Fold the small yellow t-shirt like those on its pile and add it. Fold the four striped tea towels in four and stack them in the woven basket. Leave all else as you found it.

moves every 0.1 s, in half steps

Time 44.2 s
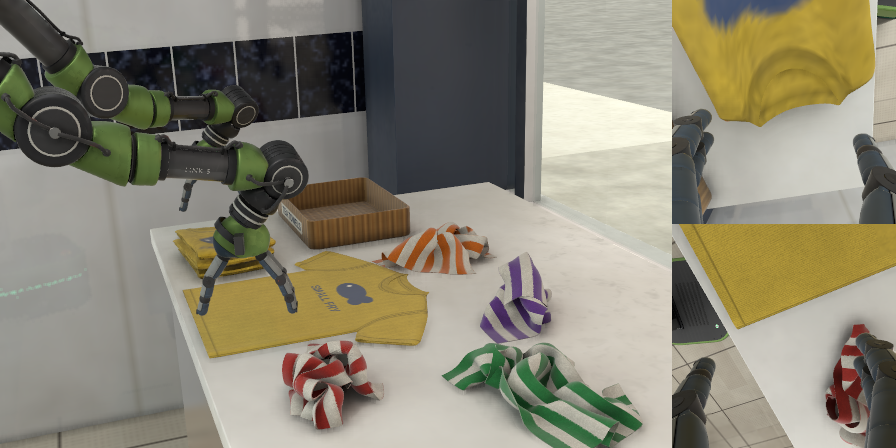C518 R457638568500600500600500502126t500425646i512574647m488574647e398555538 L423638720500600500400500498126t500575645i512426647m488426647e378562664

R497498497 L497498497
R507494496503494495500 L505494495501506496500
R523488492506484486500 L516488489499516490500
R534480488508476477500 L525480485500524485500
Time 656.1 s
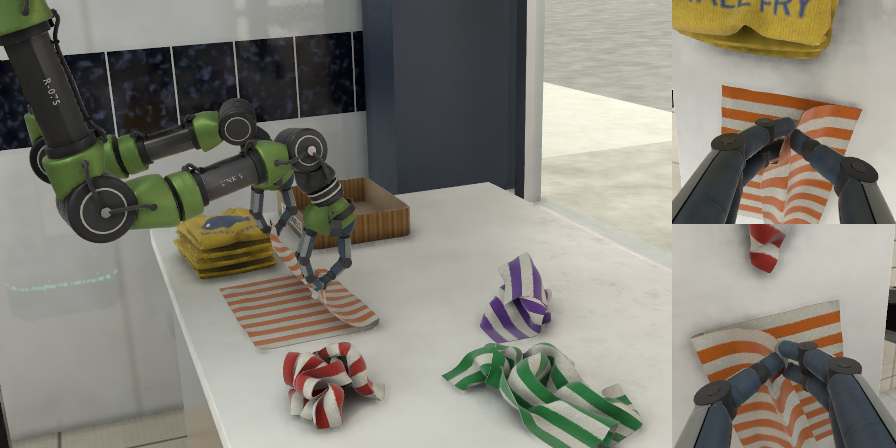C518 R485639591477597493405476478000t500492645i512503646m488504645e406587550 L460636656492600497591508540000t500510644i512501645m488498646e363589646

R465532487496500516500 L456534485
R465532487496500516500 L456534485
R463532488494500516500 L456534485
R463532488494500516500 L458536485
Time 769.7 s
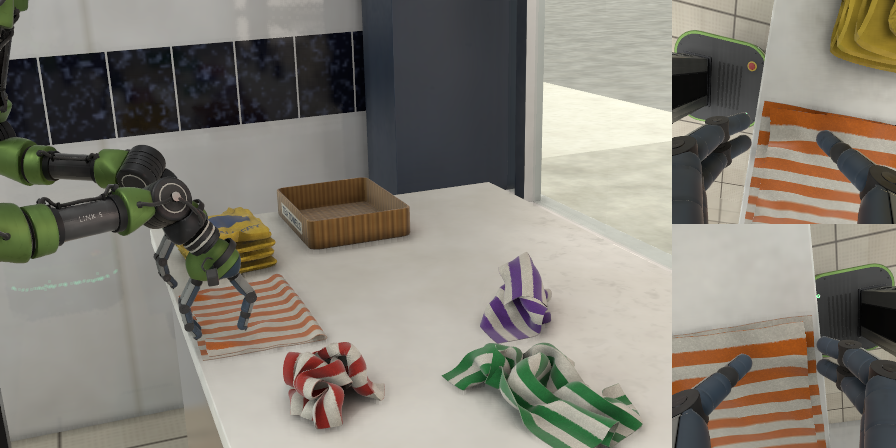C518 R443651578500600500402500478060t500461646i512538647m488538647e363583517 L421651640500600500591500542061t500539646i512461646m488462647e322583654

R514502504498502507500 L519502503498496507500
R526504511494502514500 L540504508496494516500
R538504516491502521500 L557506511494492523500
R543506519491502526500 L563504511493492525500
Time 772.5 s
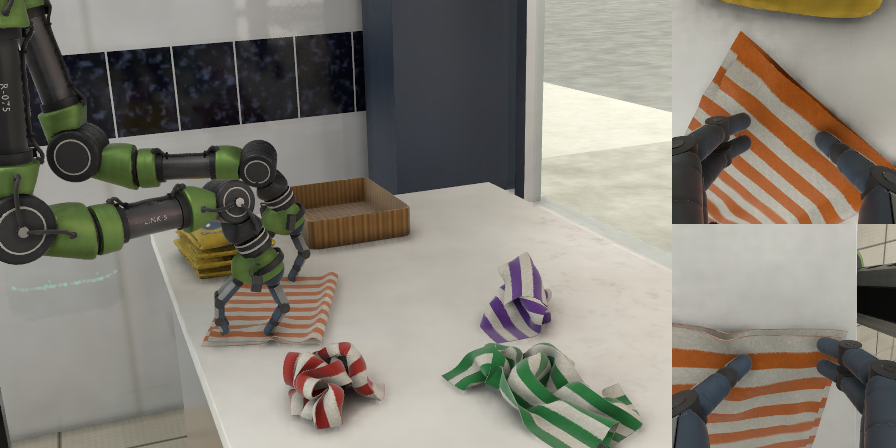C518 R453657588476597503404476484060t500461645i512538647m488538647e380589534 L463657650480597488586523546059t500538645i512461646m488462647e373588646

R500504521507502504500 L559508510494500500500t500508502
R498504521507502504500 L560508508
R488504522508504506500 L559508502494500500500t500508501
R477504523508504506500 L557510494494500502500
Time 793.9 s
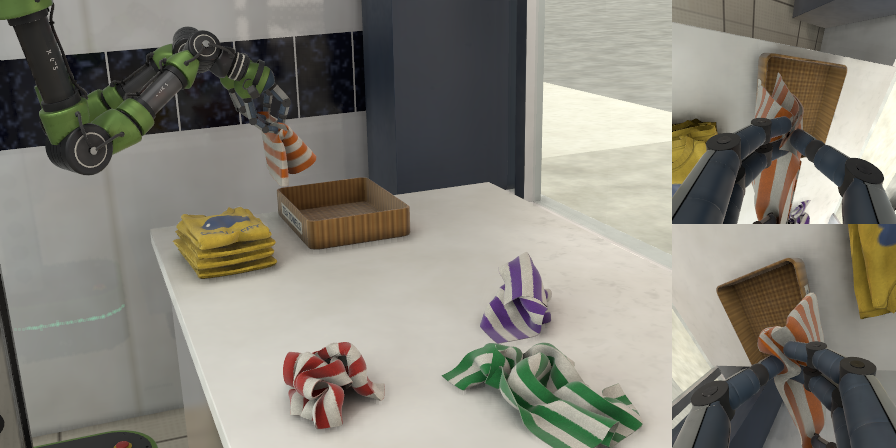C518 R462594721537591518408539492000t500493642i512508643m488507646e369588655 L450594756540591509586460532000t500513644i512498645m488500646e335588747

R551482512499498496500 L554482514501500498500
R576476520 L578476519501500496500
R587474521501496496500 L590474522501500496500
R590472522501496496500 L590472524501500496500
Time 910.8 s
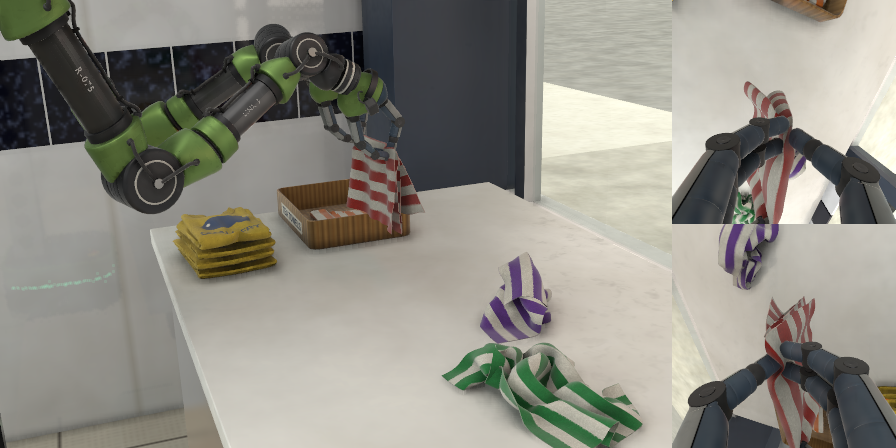C518 R520589625534592518411537476000t500489644i512505644m488504647e421581563 L506589662537593509583463541000t500512645i512496646m488494646e392581645

R582458539506502486500 L582460539506500484500
R582458539506502484500 L582460539506498484500
R577462536506502484500 L577462538506498486500
R555472526 L556470528
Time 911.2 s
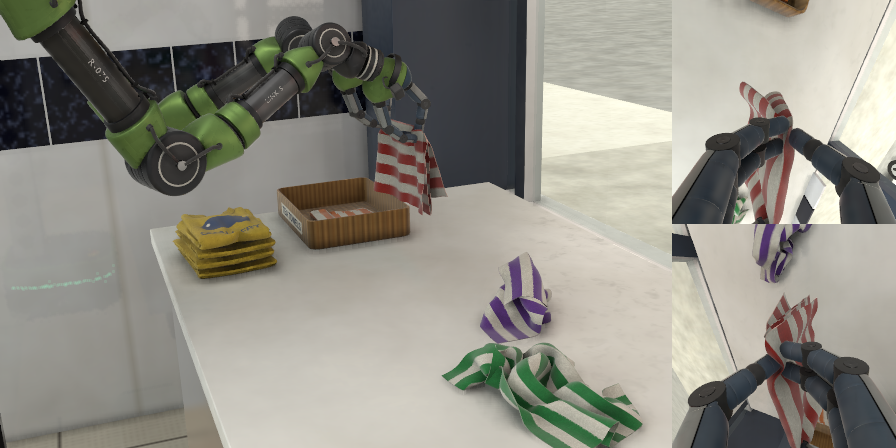C518 R533583631541589520413545478000t500489644i512505644m488504647e429576569 L520583668544589512580455540000t500512645i512496646m488494646e401576647

L531482514502500493500
R510490506 L510490506
hold
hold
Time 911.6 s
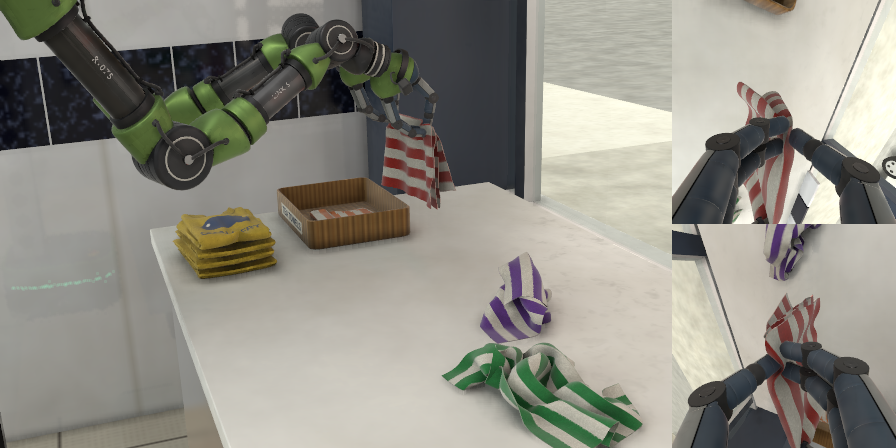C518 R535582632543588520414546478000t500489644i512505644m488504647e432574570 L522582670546588512579454540000t500512645i512496646m488494646e403575648

R498498499
hold
B500502500
B500507500
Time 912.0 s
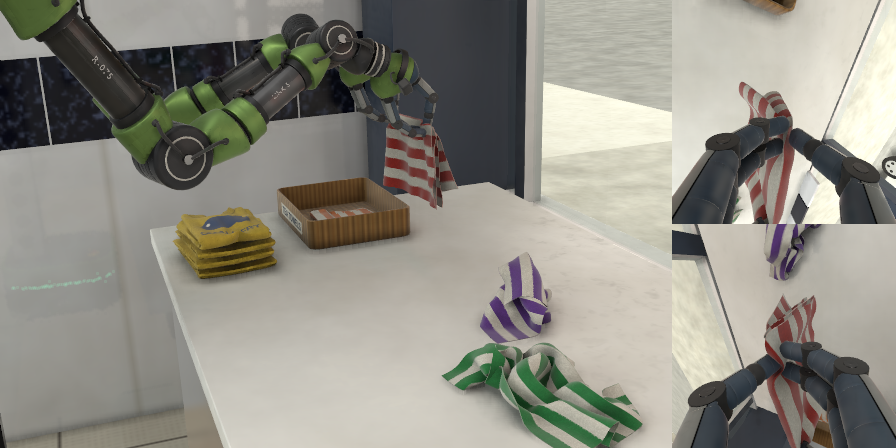C518 R535582633543588521414547478000t500489644i512505644m488504647e432574570 L522582670546588512579454540000t500512645i512496646m488494646e403575648

B500516500
B500526500
B501536500
B501544500
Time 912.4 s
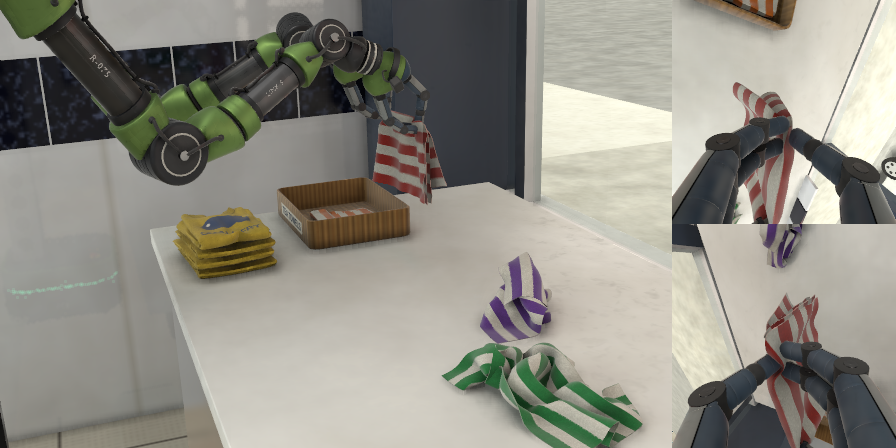C518 R531582643543588521414547478000t500489644i512505644m488504647e428574580 L518581681546588512579453540000t500512645i512496646m488494646e400575658

B501551500
B501557500
B501561500
B501565500
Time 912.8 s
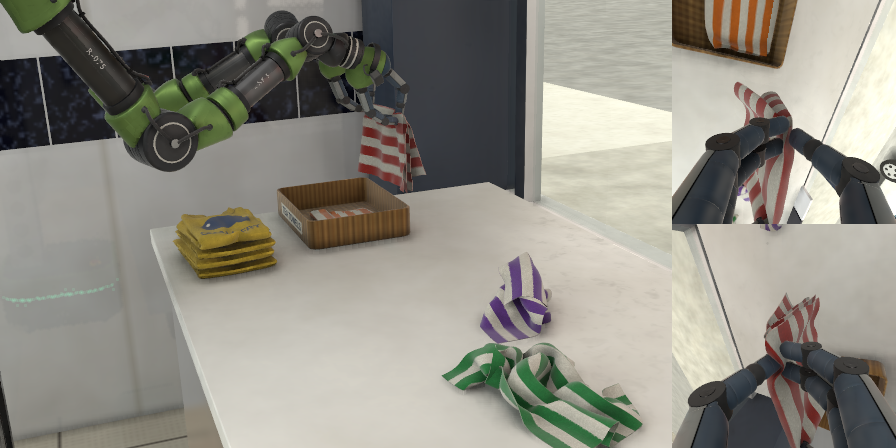C518 R524582667543588521414547478000t500489644i512505644m488504647e421574601 L511582704546588512579454540000t500512645i512496646m488494646e392575680

B501567500
B501569500
B501568500
B501567500
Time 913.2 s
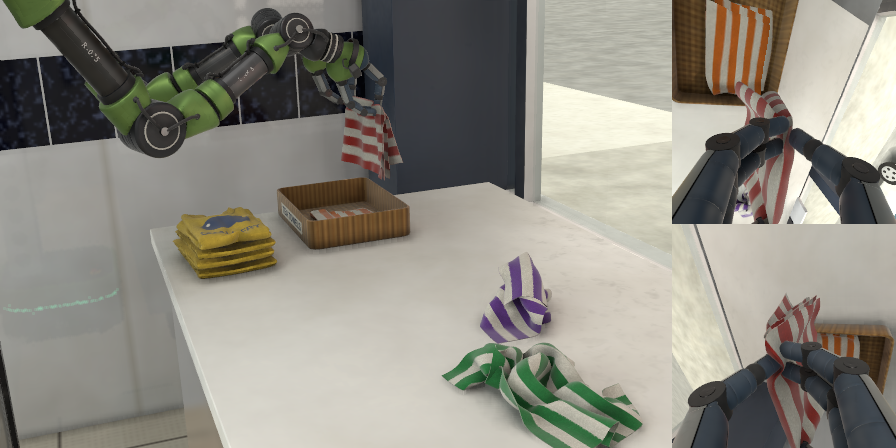C518 R514582694543588520414547478000t500489644i512505644m488504647e411574628 L501582731546588512579454540000t500512645i512496646m488494646e383575706

B501564500
B501559500
B501553500
B500547501
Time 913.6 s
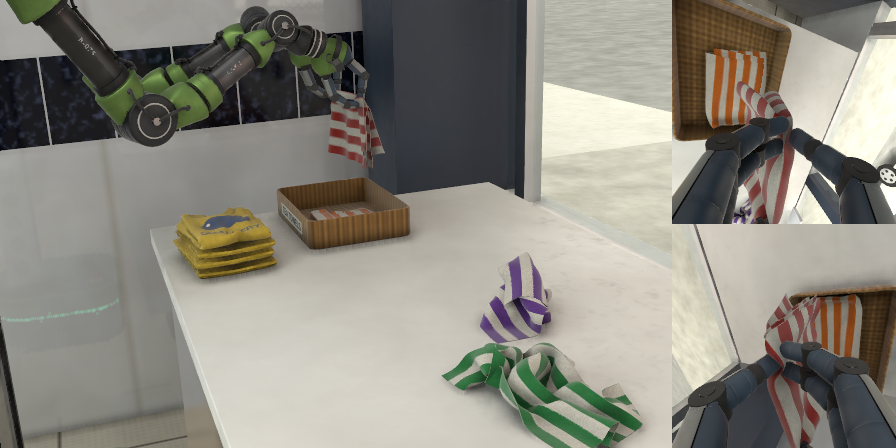C518 R506582717543588520414547478000t500489644i512505644m488504647e403574652 L493582755546588512579454540000t500512645i512496646m488494646e375575730

B500539500
B500531500
B501522500
B500512500
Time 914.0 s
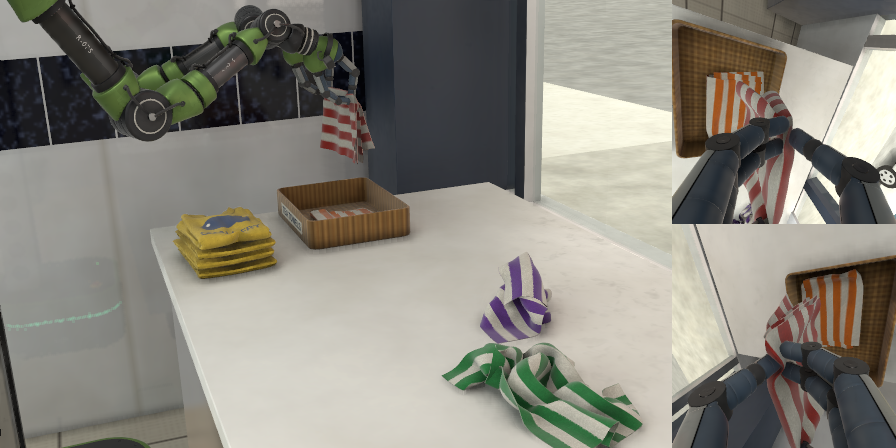C518 R502582729543588520414547478000t500489644i512505644m488504647e399574665 L489582766546588512579454540000t500512645i512496646m488494646e370575743

hold
hold
hold
hold
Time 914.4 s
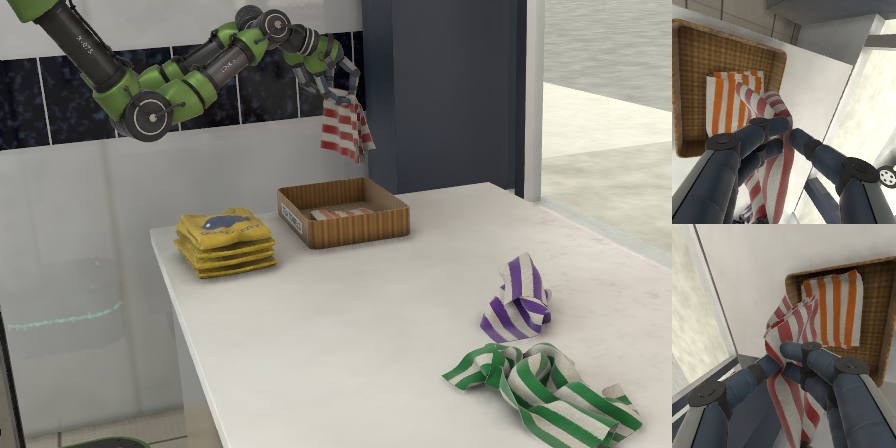C518 R502582727543588521414547478000t500489644i512505644m488504647e398574666 L489582765546588512579453540000t500512645i512496646m488494646e370575744

hold
hold
hold
R498504499e502504501 L498504499e502504501
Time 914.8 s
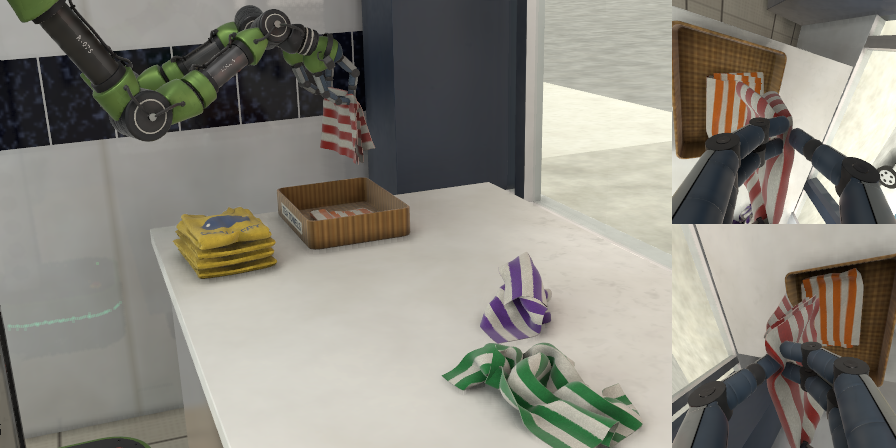C518 R502582728543588520414547478000t500489644i512505644m488504647e398574666 L489582766546588512579454540000t500512645i512496646m488494646e370575744

R499518496e502518501 L499518496e502518501
R499538496e502536501 L499538496e502536501
R498556499e502550499 L498556499e500550500
R498568499e499558498 L498566501e500558500
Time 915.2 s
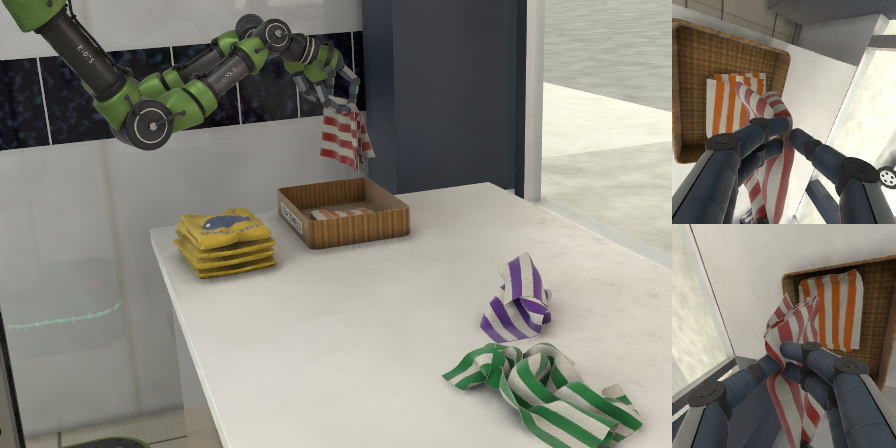C518 R502588728543588520414547478000t500489644i512505644m488504647e398579666 L489588765546588512579454540000t500512645i512496646m488494646e370579744

R498566501e500558500 L498566501e500558500
R498560499e502558499 L498560499e502556501
R498556499e502556501 L498556499e502556501
R498554499e502556501 L498554499e502556501
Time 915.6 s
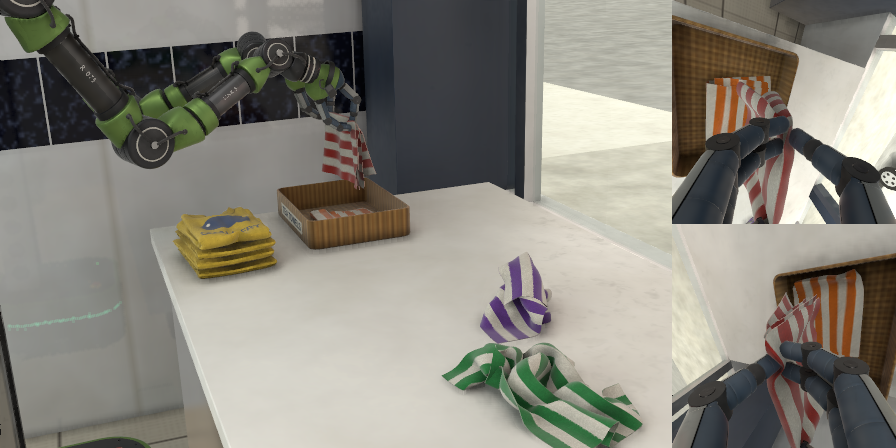C518 R502598728543588520414547478000t500489644i512505644m488504647e398588665 L489598765546588512579454540000t500512645i512496646m488494646e369588744

R498550499e505556503 L498550499e504556501
R498540499e507550504 L498538499e507550502
hold
L498508499
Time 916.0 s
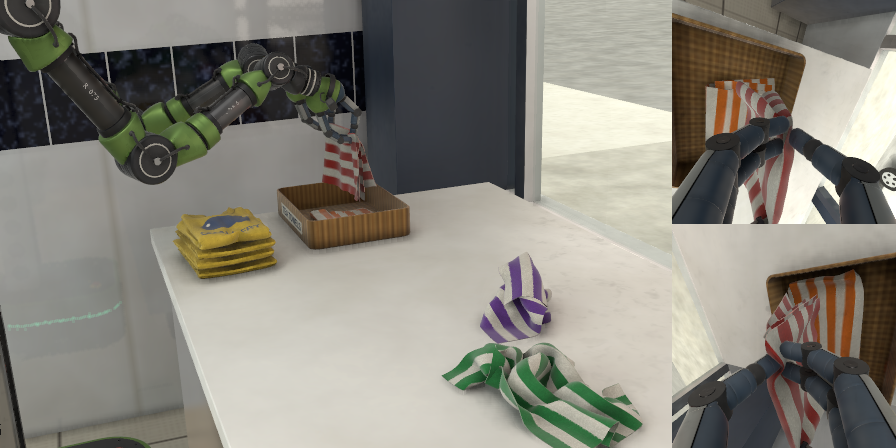C518 R502604728543588520414547478000t500489644i512505644m488504647e398596666 L489604765546588512579453540000t500512645i512496646m488494646e370596744

hold
hold
hold
hold
L498500501
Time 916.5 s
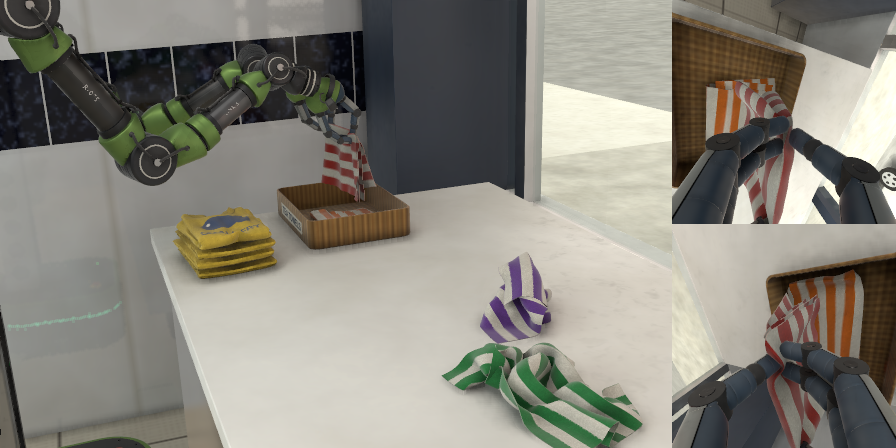C518 R502604728543588520414547478000t500489644i512505644m488504647e398597666 L489604765546588512579454540000t500512645i512496646m488494646e370597744

hold
hold
hold
hold
